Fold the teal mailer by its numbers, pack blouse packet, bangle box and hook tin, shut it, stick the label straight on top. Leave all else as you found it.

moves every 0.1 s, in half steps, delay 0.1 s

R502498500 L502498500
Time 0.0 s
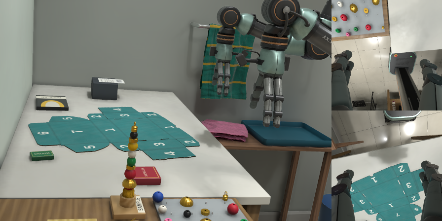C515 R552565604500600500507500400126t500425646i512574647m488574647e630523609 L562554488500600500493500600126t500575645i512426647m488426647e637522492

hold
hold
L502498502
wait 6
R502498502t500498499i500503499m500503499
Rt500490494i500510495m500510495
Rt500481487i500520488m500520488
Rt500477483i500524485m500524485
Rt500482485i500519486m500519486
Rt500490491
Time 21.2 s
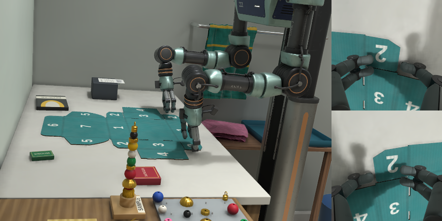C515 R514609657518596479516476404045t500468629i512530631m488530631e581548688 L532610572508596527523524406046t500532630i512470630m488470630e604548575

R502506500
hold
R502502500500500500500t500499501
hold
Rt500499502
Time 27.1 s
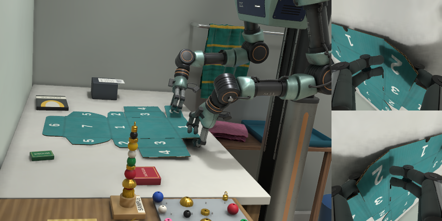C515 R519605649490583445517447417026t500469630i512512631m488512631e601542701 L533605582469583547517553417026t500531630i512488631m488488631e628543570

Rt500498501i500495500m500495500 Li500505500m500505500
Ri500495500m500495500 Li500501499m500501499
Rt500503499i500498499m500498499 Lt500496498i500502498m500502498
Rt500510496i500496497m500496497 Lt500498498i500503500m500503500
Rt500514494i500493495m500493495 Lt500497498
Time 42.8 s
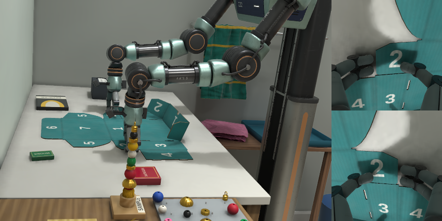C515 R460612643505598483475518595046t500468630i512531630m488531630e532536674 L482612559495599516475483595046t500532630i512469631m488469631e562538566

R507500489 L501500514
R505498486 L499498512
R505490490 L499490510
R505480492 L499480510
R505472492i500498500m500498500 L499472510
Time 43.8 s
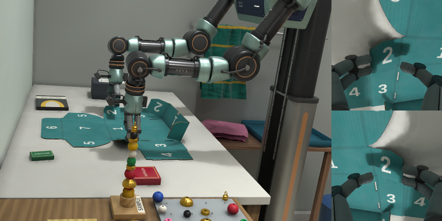C515 R461603639504599484475517595049t500468630i512534631m488534631e535537671 L481603563495599516475484595049t500532630i512466631m488466631e562539569

R498482500492500497500i500494499m500494499 L498482500510500501500i500506498m500506498
R487504529486500497500i500494499m500494499 L503502470514502503500
R482528538484500496500i500497499m500497499 L502526458516500504500i500503500m500502500
R490542525486500497500i500501500m500501500 L501540472514500503500i500499501m500499501
R497542506488500497500i500503501m500503501 L501542492510500503500i500498501m500498501
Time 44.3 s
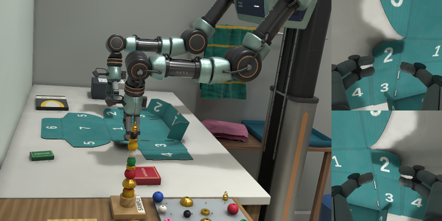C515 R459603642507597475475526593043t500468630i512528630m488528630e532536675 L481603560494597525475474593044t500532630i512472630m488471630e562538564

R503532488492500499500 L499534512508500503500i500498501
R509516473494500499500i500502500 L493516529506500503500
R512504463496500498500 L490502537504500500500i500499500
R509492471491496489500 L493492531513504495500
R506486484486492481500 L496488518523508490500
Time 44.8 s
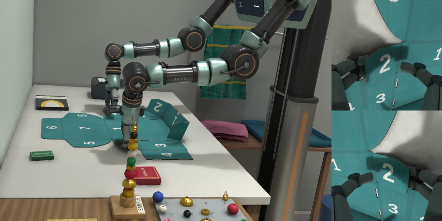C515 R460609637510595469476533591046t500468630i512531631m488531631e530535675 L479609565493595531476468592046t500532630i512469631m488469630e559537563

R501484492482492476500 L497486506527508489500
R501486494482492476500m500500499 L500484504527508489500
R500488498486492481500 L502486502525508490500
R504488500489494487500m500499499e420406492 L502486502521506492500
R508490501495498493500e448432493 L504490502513504495500
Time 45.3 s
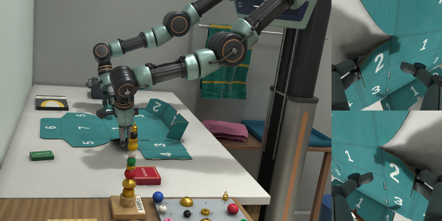C515 R460607634530585457477550584046t500468630i512531631m488532631e513521675 L478606567505585553478450584046t500532630i512469631m488469631e548527557

R512494503
hold
hold
Rm500498500
hold
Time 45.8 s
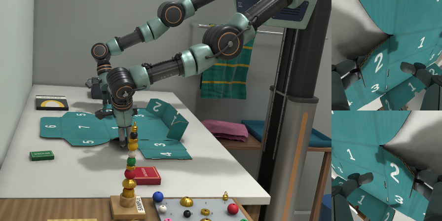C515 R460606635531584456478551583046t500468630i512531631m488532630e507512674 L478606567507583556479447582046t500532630i512469631m488469631e544523555

hold
L506494503
hold
hold
hold
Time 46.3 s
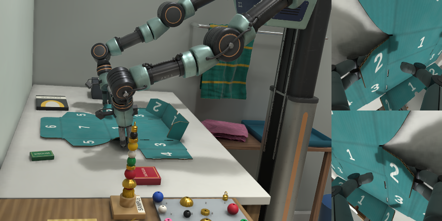C515 R460606635532584456478551583046t500468630i512531631m488531630e507512674 L479605567507583556478447582046t500532630i512469631m488469631e545524555

Rt500501500i500498500 Lt500499500i500502500
Rt500503500i500495500m500500501 Lt500496500i500505500
Rt500505500m500500501
Rt500506500i500495500m500499500 Lt500494500i500505500
Ri500495500m500501500 Lt500495500i500499500
Rt500503500i500501500 Li500499500
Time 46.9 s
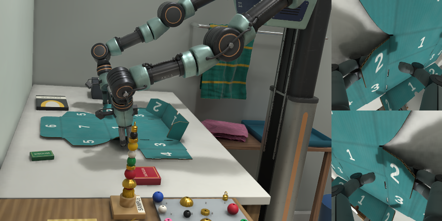C515 R460606634532584456478551583039t500472630i512527631m488531631e507512674 L479605567507583556478447582040t500528630i512473631m488469631e545524555

Rt500502500i500501500 Lt500498500
Rt500502500 Lt500498500
Rt500502500
Rt500502500 Lt500498500
hold
Rt500501500
Rt500501500 Lt500499500
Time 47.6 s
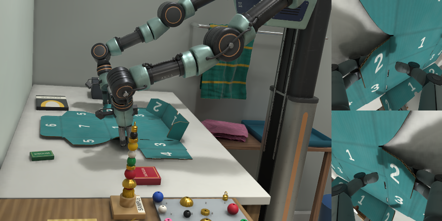C515 R460606634532584456478551583034t500478630i512527631m488532631e507512674 L479605567507583556478447582035t500522630i512472631m488469631e545524555

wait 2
Lt500499500
Rt500497499i500499499
Rt500501498i500496498m500496499 Lt500503499i500501500
Rt500506496i500492497m500492498 Lt500500498i500504499m500504499
Rt500510495i500489496m500489496 Lt500495496i500508497m500508498
Rm500492497 Lt500490495i500511496m500511497
Rt500507498i500493498m500494498 Li500508497
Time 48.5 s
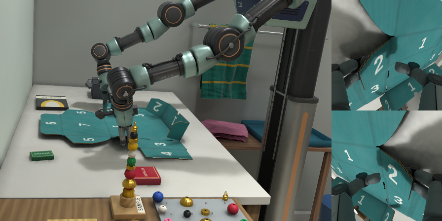C515 R460606634532584456478551583023t500483626i512521628m488525629e507512674 L479605567507583556478447582031t500521628i512476630m488472630e545524555

Ri500495499m500495499 Lt500493498i500507498m500507498
Rt500505500i500495500m500495500 Lt500495499i500505499m500506498
Rt500505499i500494499m500495499 Lt500495500i500505500m500506499
Rt500505499i500494499m500494499 Lt500495499i500505499m500506499
Rt500505499i500494499m500494499 Lt500495499i500505499m500506499
